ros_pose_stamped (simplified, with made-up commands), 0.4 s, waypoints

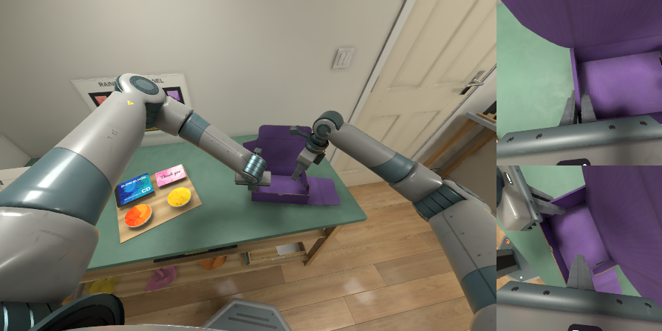R 624 -106 107, 3 19 -98, 89 -46 -6, 0. L 612 62 25, 42 3 -91, 8 -100 0, 8. Base. Head 9 46. Camera 136 11 656, 69 10 -72, 15 -99 0
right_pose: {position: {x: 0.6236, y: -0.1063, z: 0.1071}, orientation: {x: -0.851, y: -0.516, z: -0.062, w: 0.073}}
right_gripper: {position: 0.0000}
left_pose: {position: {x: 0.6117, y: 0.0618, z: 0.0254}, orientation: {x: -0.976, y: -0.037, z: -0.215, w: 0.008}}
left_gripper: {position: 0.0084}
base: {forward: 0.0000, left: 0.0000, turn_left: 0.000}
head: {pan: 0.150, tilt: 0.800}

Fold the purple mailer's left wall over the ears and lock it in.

right_pose: {position: {x: 0.6261, y: -0.0584, z: 0.1056}, orientation: {x: -0.922, y: -0.354, z: -0.074, w: 0.136}}
right_gripper: {position: 0.0002}
left_pose: {position: {x: 0.6119, y: 0.0621, z: 0.0252}, orientation: {x: -0.976, y: -0.037, z: -0.215, w: 0.007}}
left_gripper: {position: 0.0050}
base: {forward: 0.0000, left: -0.0001, turn_left: 0.000}
head: {pan: 0.148, tilt: 0.800}
